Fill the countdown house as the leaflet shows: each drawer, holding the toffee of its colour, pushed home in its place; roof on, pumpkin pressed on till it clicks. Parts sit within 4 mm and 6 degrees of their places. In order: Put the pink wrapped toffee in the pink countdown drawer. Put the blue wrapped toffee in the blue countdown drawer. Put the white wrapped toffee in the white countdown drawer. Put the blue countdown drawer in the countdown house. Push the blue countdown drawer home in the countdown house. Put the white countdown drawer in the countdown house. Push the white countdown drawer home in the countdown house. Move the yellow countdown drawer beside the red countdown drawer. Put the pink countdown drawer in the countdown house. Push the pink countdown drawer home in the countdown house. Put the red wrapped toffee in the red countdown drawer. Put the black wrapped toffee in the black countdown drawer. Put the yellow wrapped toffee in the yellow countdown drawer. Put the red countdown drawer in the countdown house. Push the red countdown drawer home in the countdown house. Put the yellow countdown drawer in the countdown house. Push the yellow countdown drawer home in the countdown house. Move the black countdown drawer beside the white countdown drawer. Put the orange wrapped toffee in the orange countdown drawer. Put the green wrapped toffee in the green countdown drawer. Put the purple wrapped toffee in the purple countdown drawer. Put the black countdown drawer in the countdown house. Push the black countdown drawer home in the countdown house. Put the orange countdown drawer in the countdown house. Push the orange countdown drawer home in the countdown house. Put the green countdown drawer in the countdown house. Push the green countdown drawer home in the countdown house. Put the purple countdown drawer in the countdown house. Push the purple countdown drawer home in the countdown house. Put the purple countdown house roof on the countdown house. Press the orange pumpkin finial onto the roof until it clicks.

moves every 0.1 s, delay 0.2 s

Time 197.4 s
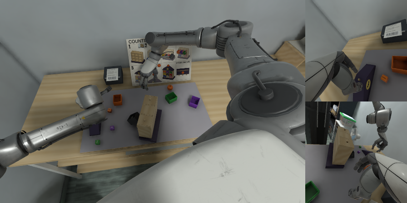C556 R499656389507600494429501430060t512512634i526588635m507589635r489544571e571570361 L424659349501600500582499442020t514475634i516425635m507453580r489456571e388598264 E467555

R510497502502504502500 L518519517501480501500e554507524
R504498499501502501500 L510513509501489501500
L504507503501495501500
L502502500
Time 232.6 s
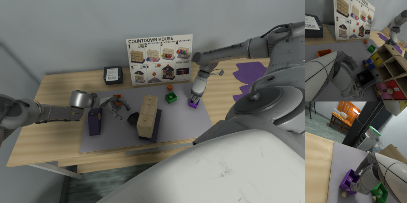C556 R567675375498600501456500410015t515529634i516572635m507547573r489545565e606563345 L463671349572551453467467412065t512489634i526409635m507408635r489457572e405577289 E467555

hold
hold
hold
hold
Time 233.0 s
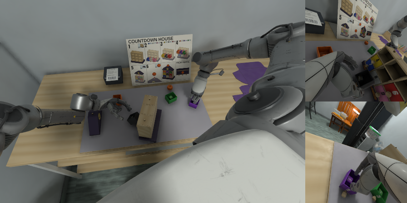C556 R567675375498600501456500410014t515529634i516572635m507547573r489545565e605563345 L464672349576547455469465411065t512489634i526409635m507408635r489457572e404581286 E467555

L500500498e502508497
hold
hold
hold
hold
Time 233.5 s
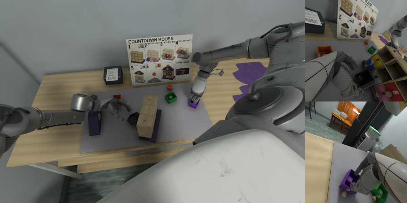C556 R567676375498600501456500410014t515529634i516572635m507547573r489545565e605564345 L464672349576547455469465411065t512489634i526409635m507408635r489457572e404583285 E467555

L502501497
L505504496499500500500
L509508494498500500500e507515497
Ri500501500 L512511492498500500500t500498500i500502500m500502500e507519494
L512511492t501495500i500505500m500505500e507518494
